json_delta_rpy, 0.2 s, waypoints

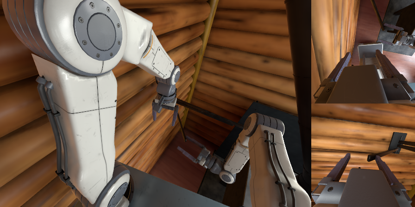R 632 12 965, 36 93 0, 93 -36 0, 80. L 593 131 1159, 0 0 -100, 0 -100 0, 80. Camera 238 50 1596, 70 24 -67, 34 -94 1

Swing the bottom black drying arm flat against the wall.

{"right": {"position": {"x": -23.9, "y": 68.9, "z": -0.7}, "rotation": {"roll": -0.1, "pitch": 0.0, "yaw": 5.5}}, "left": {"position": {"x": 0.0, "y": 0.1, "z": 0.0}}}
